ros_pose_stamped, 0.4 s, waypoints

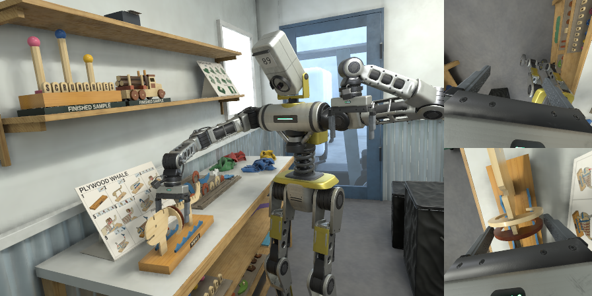R 620 -177 124, 19 8 -98, 41 -91 0, 103. L 249 328 390, 0 0 -100, 0 -100 0, 110. Base. Camera 1206 692 553, -70 -69 -18, -69 72 -9
right_pose: {position: {x: 0.6198, y: -0.1772, z: 0.1244}, orientation: {x: -0.972, y: -0.211, z: -0.103, w: 0.020}}
right_gripper: {position: 0.1026}
left_pose: {position: {x: 0.2486, y: 0.3284, z: 0.3901}, orientation: {x: 1.000, y: 0.000, z: 0.000, w: 0.001}}
left_gripper: {position: 0.1100}
base: {forward: 0.0000, left: 0.0000, turn_left: 0.000}

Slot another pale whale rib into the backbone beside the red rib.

right_pose: {position: {x: 0.6175, y: -0.1793, z: 0.1745}, orientation: {x: -0.971, y: -0.215, z: -0.100, w: 0.017}}
right_gripper: {position: 0.0976}
left_pose: {position: {x: 0.2489, y: 0.3285, z: 0.3901}, orientation: {x: 1.000, y: -0.001, z: 0.000, w: 0.001}}
